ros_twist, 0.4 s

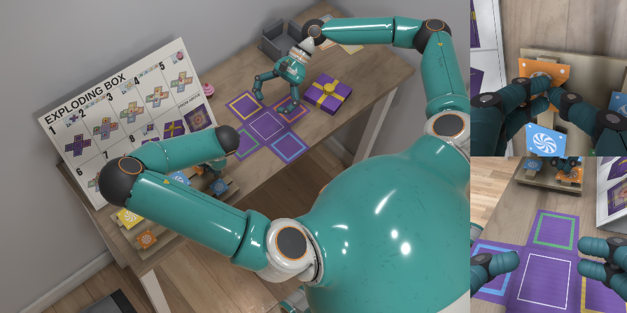R 504 -56 884, -19 76 -62, 94 31 9, 50, tips 0 -34 131, 12 33 132, -12 33 132. L 474 176 831, 38 4 -92, -92 -7 -39, 0, tips 0 8 145, 12 -7 146, -12 -6 147. Base. Camera -162 503 2021, 43 -29 -85, -56 -83 0

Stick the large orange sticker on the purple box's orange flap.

right_twist: {linear: {x: -0.047, y: 0.206, z: -0.008}, angular: {x: 0.40, y: 0.10, z: -0.53}}
right_gripper: {position: 0.050}
right_thumb: {thumb_x: 0.000, thumb_y: 0.000, thumb_z: 0.000}
right_index: {index_x: 0.000, index_y: 0.000, index_z: 0.000}
right_middle: {middle_x: 0.000, middle_y: 0.000, middle_z: 0.000}
left_twist: {linear: {x: 0.001, y: 0.000, z: -0.006}, angular: {x: 0.00, y: 0.00, z: 0.00}}
left_gripper: {position: 0.000}
left_thumb: {thumb_x: 0.000, thumb_y: 0.000, thumb_z: 0.000}
left_index: {index_x: 0.000, index_y: 0.000, index_z: 0.000}
left_middle: {middle_x: 0.000, middle_y: 0.000, middle_z: 0.000}
cmd_vel: {linear: {x: 0.000, y: 0.000}, angular: {z: 0.000}}
